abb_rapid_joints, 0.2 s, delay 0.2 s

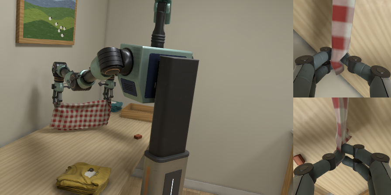R joints 58 -10 46 -6 -104 9, 673 -146 218, 0 0 -100, 100 -3 0, 0, tips 0 -6 143, 12 6 144, -12 6 144. L joints 58 -2 43 -1 -100 0, 685 210 201, 1 0 -100, -100 4 -1, 0, tips 0 5 142, 12 -6 144, -12 -8 145. Torso joints 802. Base. Camera -937 862 646, 75 -63 -19, -62 -77 12
T_ROB_R: MoveAbsJ [57.7,-9.8,46.4,-5.6,-103.9,8.8], vmax, fine, tool0;
T_ROB_R: g_MoveTo 0.0;
T_ROB_R: Set_thumb [0.0,-6.3,142.7];
T_ROB_R: Set_index [11.5,6.4,144.3];
T_ROB_R: Set_middle [-11.5,5.8,143.8];
T_ROB_L: MoveAbsJ [58.4,-2.4,42.5,-1.1,-100.0,-0.3], vmax, fine, tool0;
T_ROB_L: g_MoveTo 0.0;
T_ROB_L: Set_thumb [0.0,5.2,142.0];
T_ROB_L: Set_index [11.5,-6.5,144.5];
T_ROB_L: Set_middle [-11.5,-7.9,144.9];
Set_torso [801.9];
Set_base [0.0,0.0,0.0];

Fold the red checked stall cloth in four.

T_ROB_R: MoveAbsJ [59.0,-9.3,43.4,-5.0,-102.4,8.8], vmax, fine, tool0;
T_ROB_R: Set_thumb [0.0,12.3,131.7];
T_ROB_R: Set_index [11.5,-8.2,137.2];
T_ROB_R: Set_middle [-11.5,-8.6,136.9];
T_ROB_L: MoveAbsJ [60.0,-2.7,39.1,-1.4,-98.4,0.0], vmax, fine, tool0;
T_ROB_L: Set_thumb [0.0,-11.4,132.6];
T_ROB_L: Set_index [11.5,8.2,137.4];
T_ROB_L: Set_middle [-11.5,7.8,137.5];
Set_base [-15.1,17.3,0.0];
